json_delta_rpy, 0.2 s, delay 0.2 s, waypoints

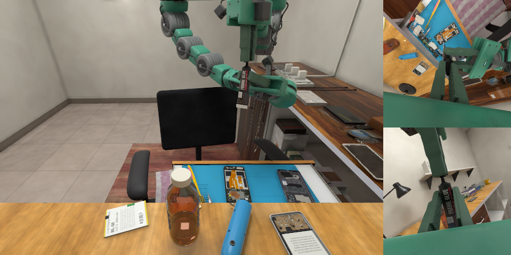R 637 36 1108, 60 -68 42, -70 -70 -14, 24. L 627 43 1135, 15 4 -99, -67 74 -7, 9. Base. Camera 1157 -54 1243, -87 -8 -49, -8 100 -2

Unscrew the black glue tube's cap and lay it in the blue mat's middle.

{"right": {"position": {"x": 1.7, "y": -0.3, "z": -10.1}, "rotation": {"roll": 0.0, "pitch": -0.2, "yaw": 0.5}, "grip": 0.18}, "left": {"position": {"x": -2.4, "y": -0.3, "z": 16.2}, "rotation": {"roll": 0.0, "pitch": 0.0, "yaw": -0.2}, "grip": 0.00}, "base": {"forward": 0.0, "left": -0.5, "turn_left": 0.0}}
